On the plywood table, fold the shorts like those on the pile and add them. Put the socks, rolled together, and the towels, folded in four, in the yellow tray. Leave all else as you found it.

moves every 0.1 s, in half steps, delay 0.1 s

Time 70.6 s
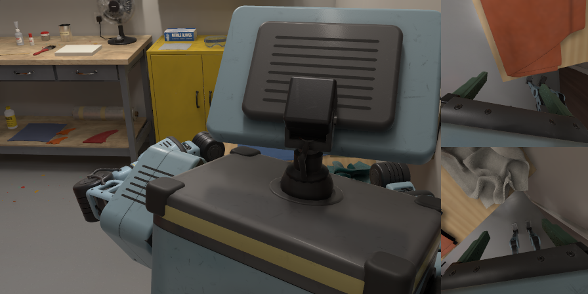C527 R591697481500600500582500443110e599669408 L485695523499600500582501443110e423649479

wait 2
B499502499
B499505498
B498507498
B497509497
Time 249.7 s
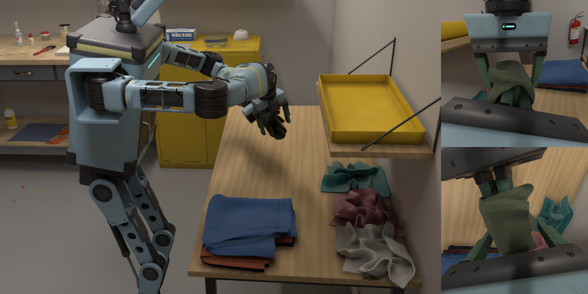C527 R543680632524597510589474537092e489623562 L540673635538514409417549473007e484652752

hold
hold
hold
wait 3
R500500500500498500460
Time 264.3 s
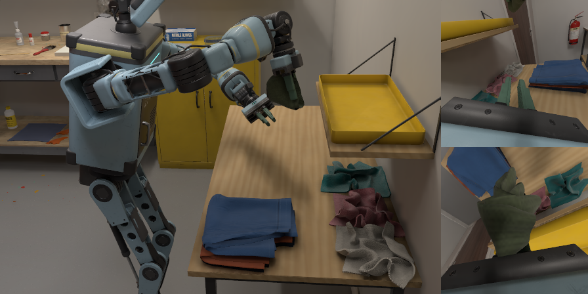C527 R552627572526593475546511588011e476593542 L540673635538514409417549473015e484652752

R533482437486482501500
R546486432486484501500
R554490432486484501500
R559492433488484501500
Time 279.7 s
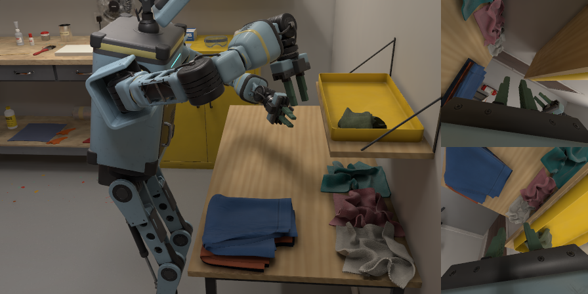C527 R551630565525594478577494563037e483597524 L559673633538514408544411505021e498663748

R473552527520530496500 L500504500459486600500
R477550526518528496500e493520485 L500500500459486598500
R480552527518528496500e493518487 L500498500461484597500
R482554529520528496500 L500500500461484599500
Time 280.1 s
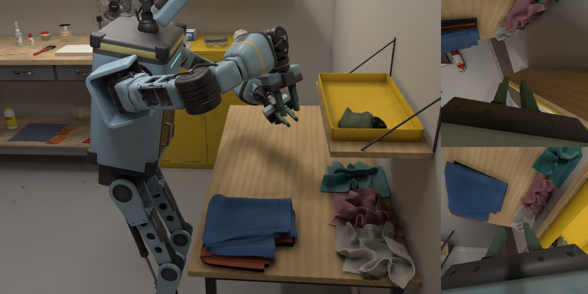C527 R545641570524596486589484543037e482602521 L558673633538514408589468532024e496666747

R486556528520530496497 L500500498459486600500
R490556527520530496500 L500500500459486600503
R494554526518528496500 L500500502459486598500
R498554525518528496500 L500500500459484600500
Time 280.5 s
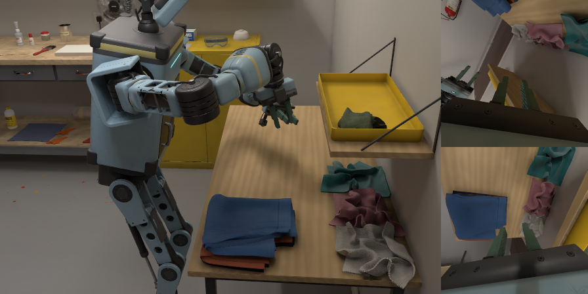C527 R543653576525597494595476520034e482609519 L558673633537513408580546539027e493671745

R501554524519528494500 L500500500461484599500
R503552524519528494500 L500500500461486599503
R505556523518530496500 L500500500459486598500
R506558525518530496500e504526501 L500500500459486598500
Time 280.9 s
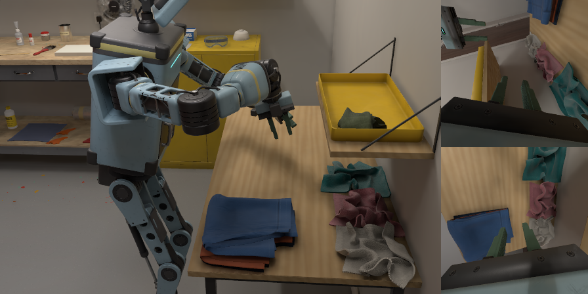C527 R543665582529596501596471495034e482616519 L558673633538514408521595523030e491675743

R506562525519528494500 L502500500459486600500
R506560525519528494500 L502500500461486599500
R508560525519530494500 L500502500461486599500
R510558524517530494500 L500500500461484599503
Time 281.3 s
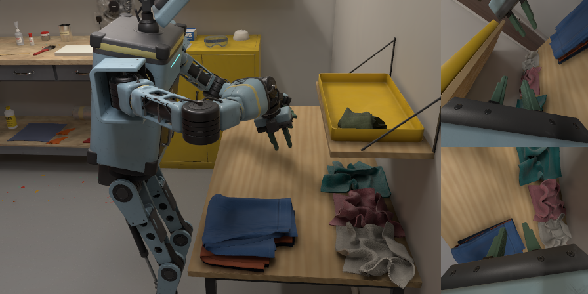C527 R545678587534594507590470470034e483623519 L558673633537514408449586492030e488679740

R508556525518528496500 L500500500461484599500e489514488
R508554525520528496500 L500500500459486600500
R509548523519528494500 L500500500459486600500
R509542521517528494500 L500502500462486593500
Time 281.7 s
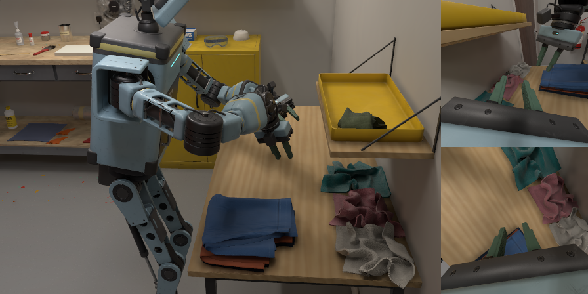C527 R547690592539591512581472447034e484631521 L558673633537514408409524466033e486683736

R505522513512518497500 L500498500476490557500
L500500500492496520500
hold
hold
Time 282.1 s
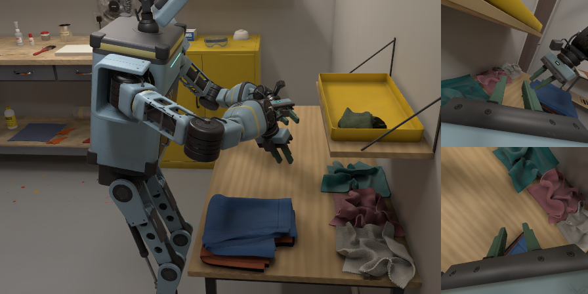C527 R547693594541590514576474440034e484634522 L558673633538514409408496461033e484684735

R514510507505510497500 L504510507
R530522514513522495500 L508522517
R540532522518528496500e516526525 L514534524
R549536526518528496500e522528532 L517538529
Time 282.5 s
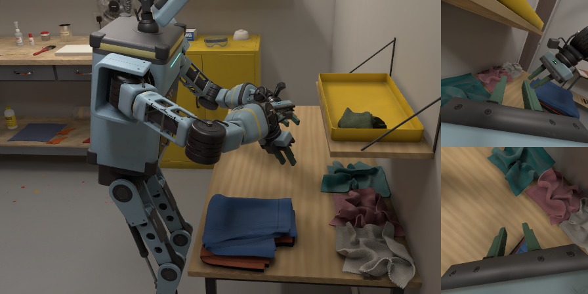C527 R553697597545588515566478428034e486638525 L560677636538514409408496461033e483685736

R556542530517526494500 L520544532
R561546533517526494500 L520548532
R561544533517528494500 L517542531
R560544531517528494500 L515540529498500500500
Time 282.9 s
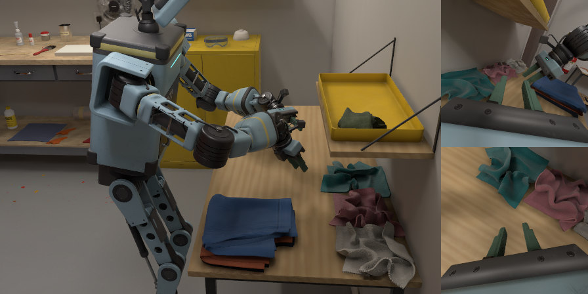C527 R565706604551584516549486414034e491647534 L564687643538514409408497461033e480687736

R556542528517528494500 L514532524
R549536526517526494500 L510524516
R539526520517526494500
R528520514515526494500 L500504502
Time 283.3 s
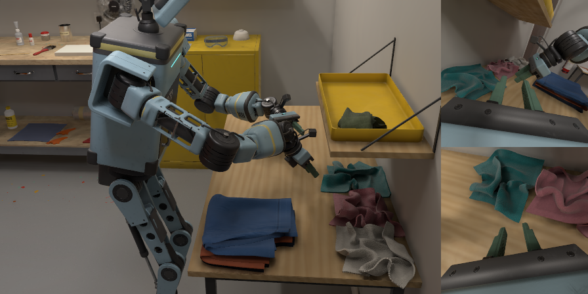C527 R576714609558580515531496405034e493655545 L566692646538513408408496461033e479688735

R514510509510516498500 L500500500
R504504501
hold
hold
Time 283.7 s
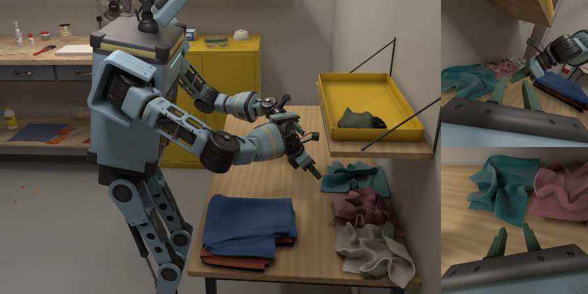C527 R578715610559579515524500403034e493657547 L566692646538513408408496461033e479688735

R500500500
L502498500
L505492497498498498500
L509486494493498497500e506496501
L515478493491496496500e510494500
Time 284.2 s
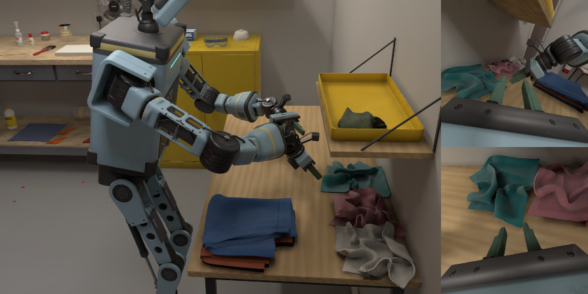C527 R578715610559579515524500403034e493657547 L567690646539512409408496461033e480688735

L521472493488492494500e512494497
L525466492486490493500e513494495
L531464493484486493500e515492494
L538462495484482493500e519492492
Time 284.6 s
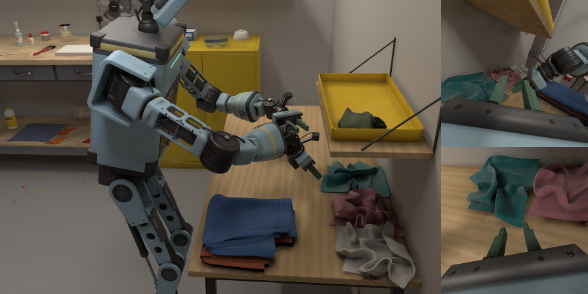C527 R578715610559579515524500403034e493657547 L572684644544501410411496456033e483686734

L544464496485480495500e520490489
L549468501485478497500e522488489
L554472504488474501500e524486490
L557484508491472504500e524486490
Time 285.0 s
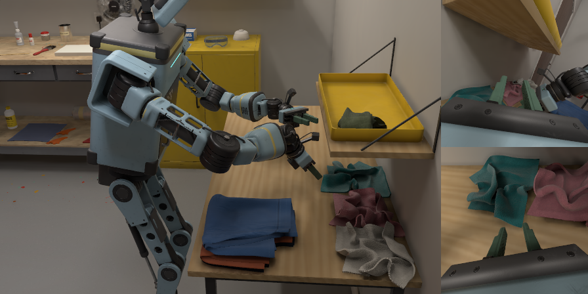C527 R578715610560579515524500403034e493657547 L582676644558490419418493443033e488683732

L558494511494470508500e524486488
L556504514499470513500
L555518514504470518500
L551530515509470521500e526480488
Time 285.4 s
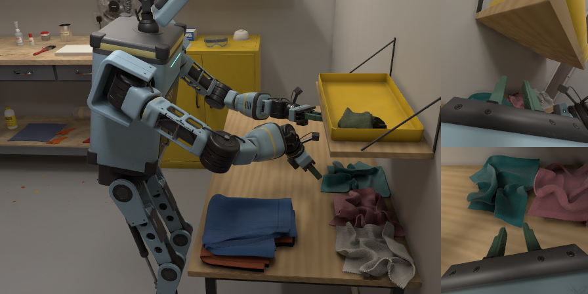C527 R578715610559579515524500403034e493657547 L594676647575493434434486426033e493680729

L544542515514472526500e526482488
L534552513519478529500e526480488
L523562511524482532500e526478490
L514560509526484533500e526476490
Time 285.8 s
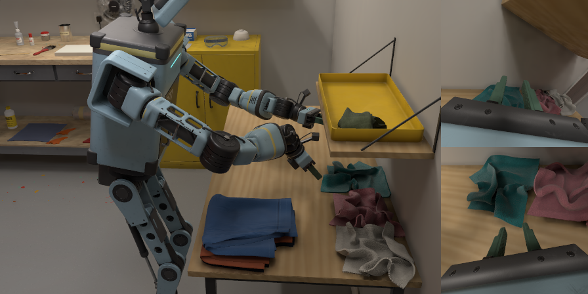C527 R578716610559579515524500403034e493657547 L603686650585515450452484414033e499676727

L504568507526488535500e524478488
L494566508526494535500e521478491
L485558507526500533500e519478492
L477558507526502533500e519480492
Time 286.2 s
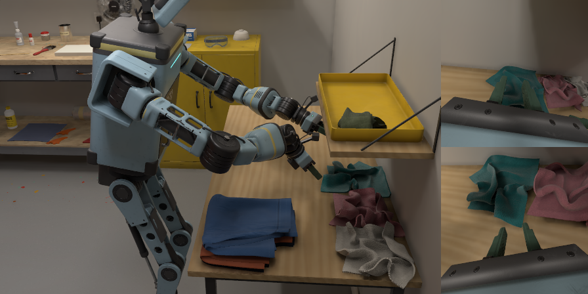C527 R578715610560579515524500403034e493657547 L603700652581545462462491408033e503671724

L473550506524504532500e517482492
L472544504521506530500
L472536504518506527500
L474528504516506523500
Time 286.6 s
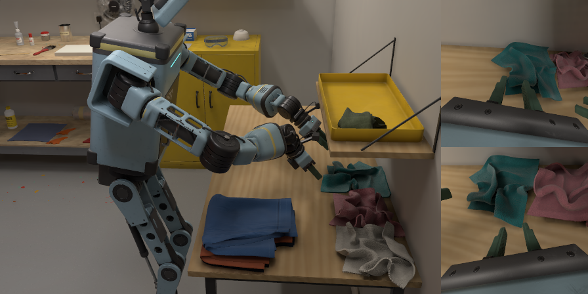C527 R578715610559579515524500403034e493657547 L598710653567568469460498409033e506667723

L476522503513506520500
L482514502507506515500
L488510501504504509500
L494506501
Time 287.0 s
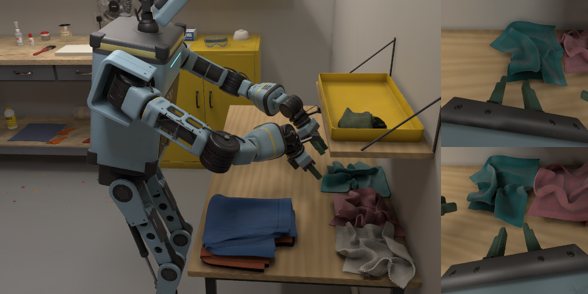C527 R578715610559579515524500403034e493657547 L593715653556578472456500410033e508666722

hold
hold
hold
R513512501500506500500 L507512496502496500500
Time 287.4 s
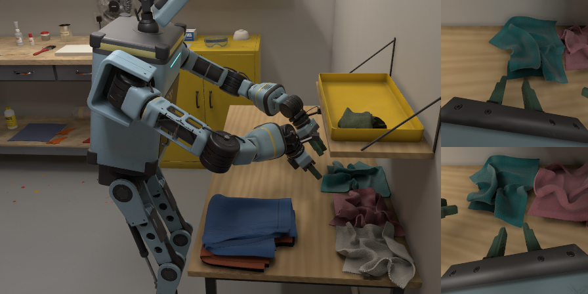C527 R578715610559579515524500403034e493657547 L592715653555579472456500410033e508666722

R523526503500512500500e511508530 L515528493502490502500
R531538503500512500500e513512540 L521540491500488502500
R535540502500512498500e511514547 L525542492500488500500
R530538504500512500500 L523538493500488498500
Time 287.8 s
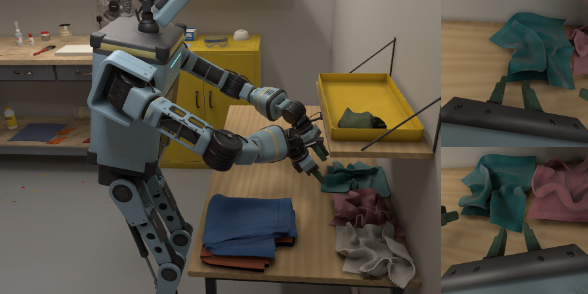C527 R584723611561579509515500401034e496659555 L597723652557579477463500407033e508667714

R523534503500512500500 L517532494500488500500
R514528499 L514526497500492500500
R508520500 L514518497
R506514501 L510514498
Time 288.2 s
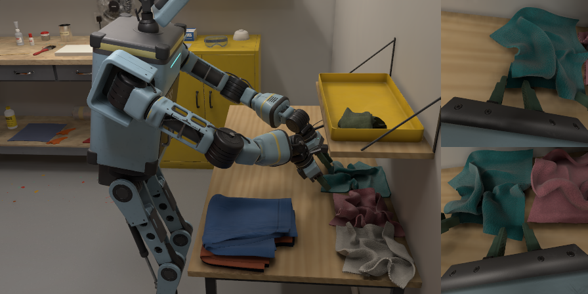C527 R588729611561579506510500400034e496661562 L600729651558579481468500405033e509668707

R504514501 L507510496
R504510499500500500497 L506508499500500500497
R502508500 L504508501
L502506502500500500490
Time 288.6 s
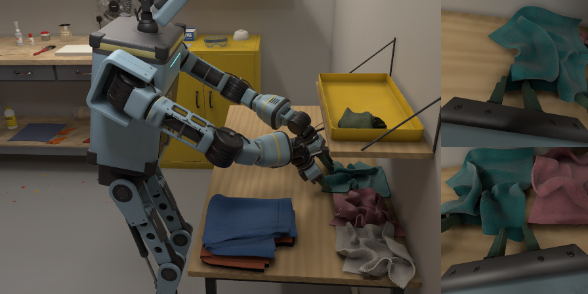C527 R589730611561579506510500400031e496662564 L601730650559579480468500405030e509667704

L502506502
R502508500 L502506502502500502509
hold
hold
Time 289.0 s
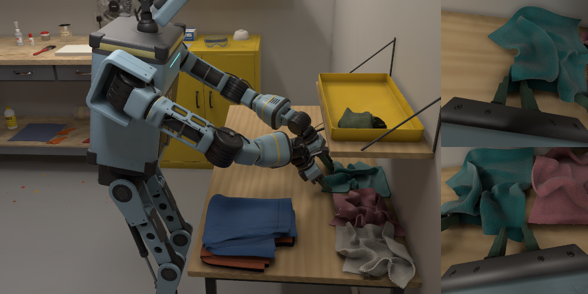C527 R589730611562579506510500400031e496662564 L602730651559579480468500405031e509667704

L500506500
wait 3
R500508500500500500492 L500506500500500502492
hold
hold
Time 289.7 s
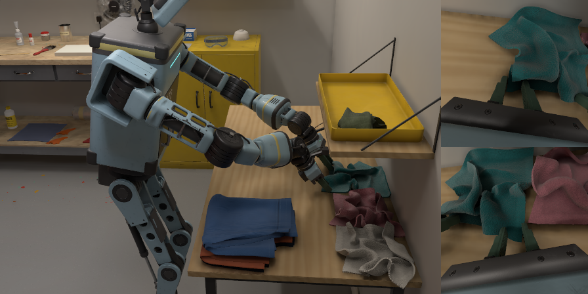C527 R589730611562578506510500400023e496662564 L601730650558579480468500405023e509667704

hold
R502508498498500502500
L502506502502500500497
L502506502502500500496
hold
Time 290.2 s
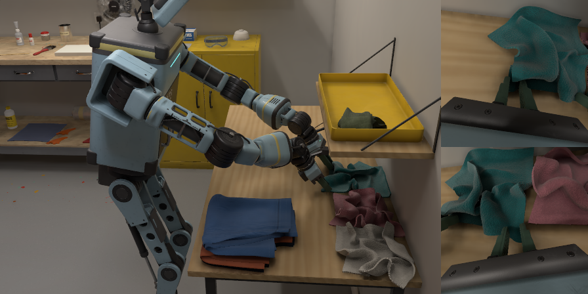C527 R589730611562579506510500401023e497662564 L602730650559578480468500405020e509667704

R500508498500500502490 L501506504502498502494
hold
hold
R500508500
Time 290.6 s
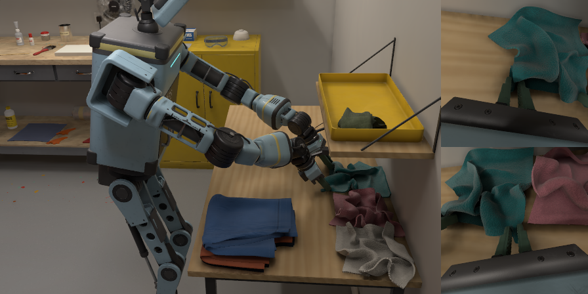C527 R589730611561579506510500401014e497662564 L602730650559579481468500405014e509667704

R500508500498500500493 L501506504500500500493
R500508500498500500493 L500506502500500500493
hold
R500508500500500502500
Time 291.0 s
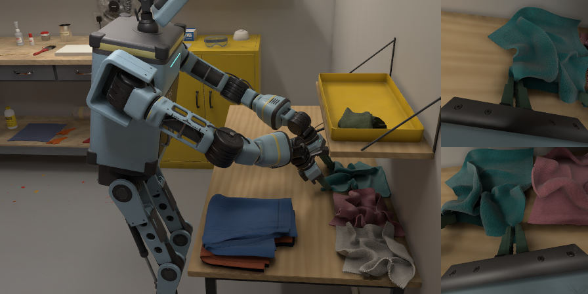C527 R589730611562578506510500400007e497662564 L602730650559578480468500405006e509667704

hold
hold
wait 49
R498500500 L497500505
R496492501 L493490506
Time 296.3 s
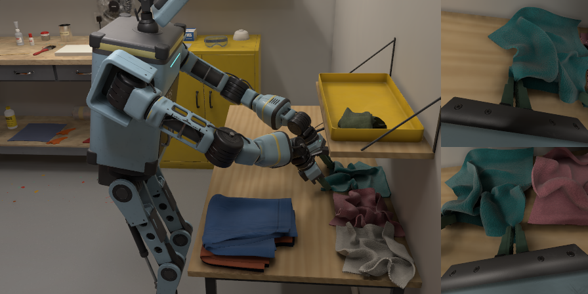C527 R589730611562579506510500400006e497662564 L602730650559578480468500405006e509668705

R494482501500500500490 L487478507
R490470502 L483470508
R484466502 L476468512
R478466503 L471468515
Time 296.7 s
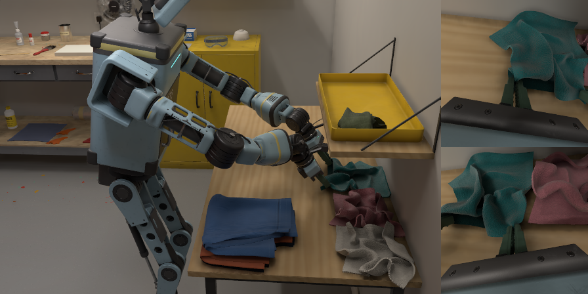C527 R587725611562579506510500400004e496661560 L599724652559579481469500405006e508668712

R472466502e499484467 L466466520
R466462502 L460462523e491496558
R459460501 L455460527e489494562
R458458503 L451460528
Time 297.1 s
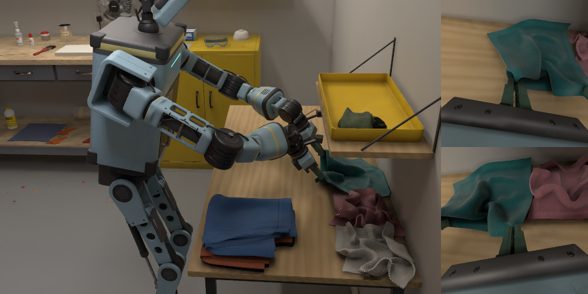C527 R581717612562579506510500401004e495657552 L591716656559578481469500405006e506668724

R460458503 L451460528
R462452503 L457452526500500502500
R460450503499500504500 L456450524501500504500
R460448503500500508500 L456446522501500506500
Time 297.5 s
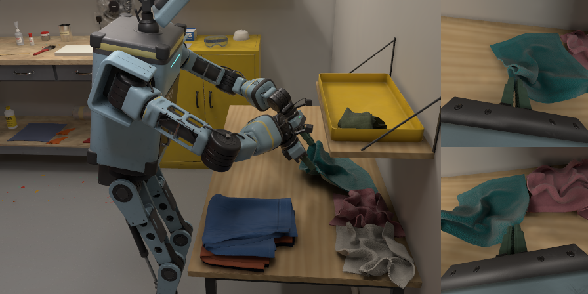C527 R572706612561579506510500401004e494655545 L580706662558579481468500405006e503666735

R460442503500500508500 L454440523502500508500
R457436502500500508500e504468483 L454436523504500507500
R455434502498500509500e507464484 L453432521504500507500
R459434501498502509500e508466488 L455434520502500508500
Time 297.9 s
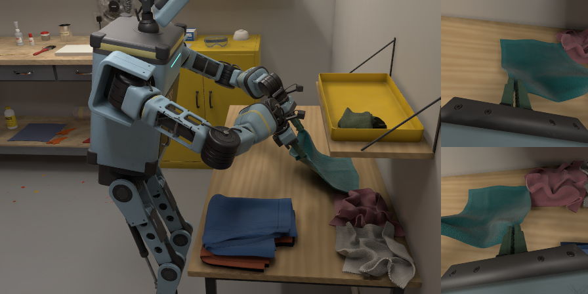C527 R563693613557582506510500401004e495648541 L570693667555582482468501405006e503661742

R464440502500502508500e506472492 L459440520502500510500
R468446503500500508500e507472494 L465444516502500510500
R474458502498500509500 L472456513502500508500
R480470501497500507500 L479470509504500507500
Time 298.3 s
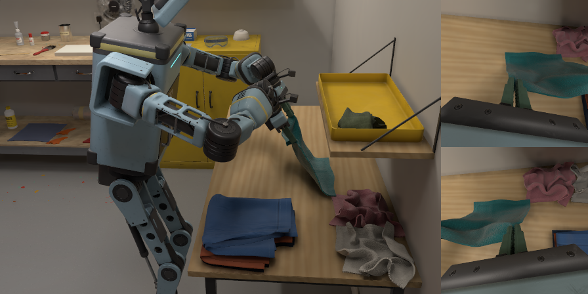C527 R555680613552585505510500400004e496642540 L561680671550585483468500405006e503656746

R490484500 L489482505
R498494500500500502500
hold
hold
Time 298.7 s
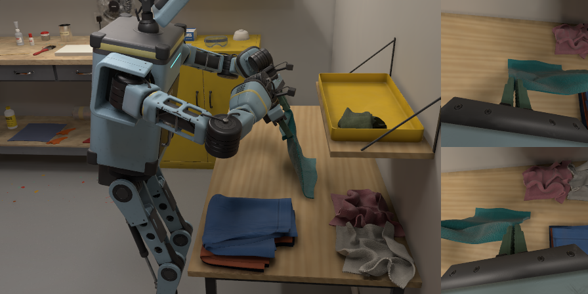C527 R553677613549587505510500400004e496641540 L559677672547587485468501405006e504655746

hold
hold
hold
hold
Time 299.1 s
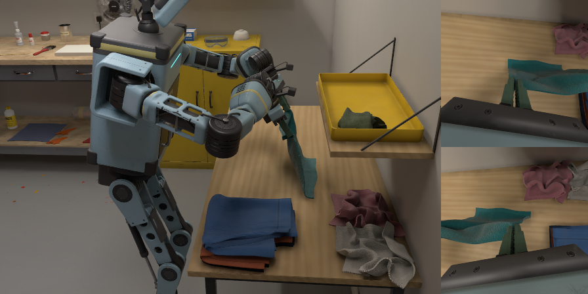C527 R553677614550587505510500400004e496641540 L559677672547587485468501405006e504655746

hold
hold
hold
R489492496 L487492499500500502500
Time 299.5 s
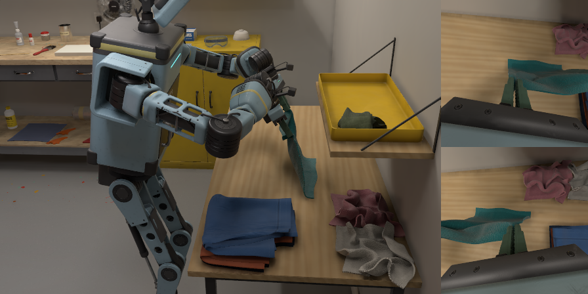C527 R553677614550587505510500400004e496641540 L559677672547587485468501405006e504655746

R475480491499500504500 L474480496501500504500e506486501
R462470488 L463468490501500504500
R454464488499500504500 L457464489501500504500
R447460485499500506500 L450460489501500506500
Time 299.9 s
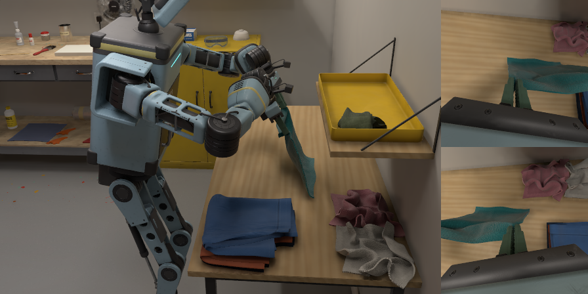C527 R547672612548588505510500401004e495639537 L553672670545588485468500405006e506653745

R445456484499502506500 L446454488e519470492
R445454484 L444454486503502503500e522450497
R445456486499500504500 L444456488503502505500e522438499
R450458487499500506500e494466483 L450460489501500506500e520440498
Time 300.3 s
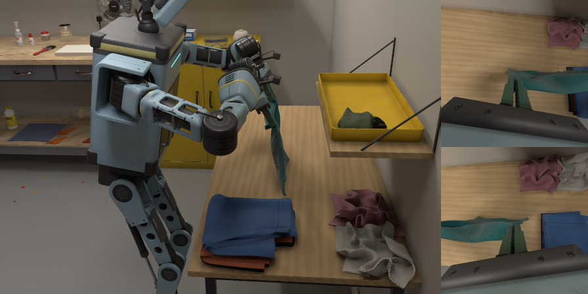C527 R535663608545589504510500400004e494634533 L541662668543589486468501405006e510643744

R454464488499500506500e494452481 L457464489501500506500e518446496
R465472490499500506500e494460485 L465470492501500506500e514452497
R476482493e496478493 L474480494501500506500e510458498
R487490495 L487490497e504476501
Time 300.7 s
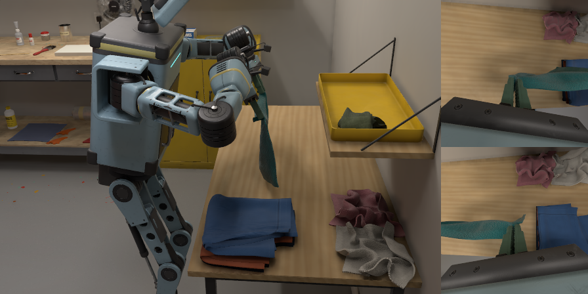C527 R526656606541591504510500400004e492626530 L533655666539591487468500405006e513633744

R496496499498500502500 L496496501
hold
R500500502500500500500
R500500500
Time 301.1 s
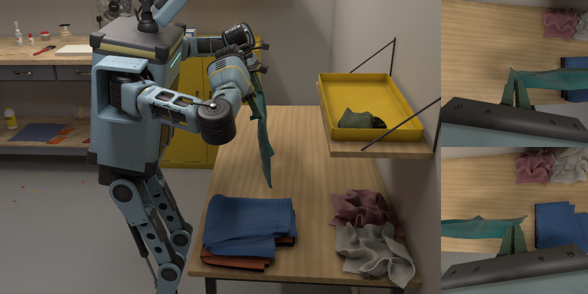C527 R525655606540592504510500400004e493626530 L531654666538592487468500405006e513632744

hold
hold
hold
hold
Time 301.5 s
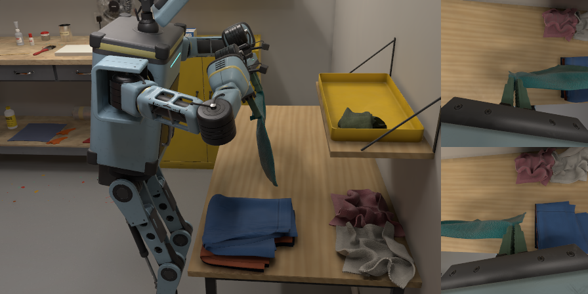C527 R525655606541591504510500400004e492626530 L532654666538592487468500405006e513632744

hold
hold
hold
hold
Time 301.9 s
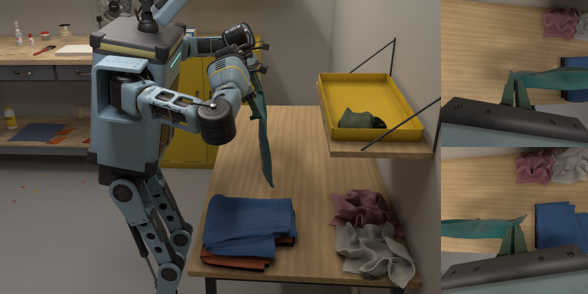C527 R525655606541591504510500400004e492626530 L532654666538592487468500405006e513632744

hold
hold
hold
hold
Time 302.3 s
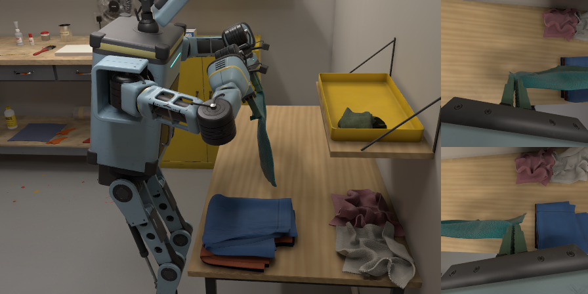C527 R525655606541591504510500400004e492626530 L532654666538592487468500405006e513632744

hold
hold
hold
hold
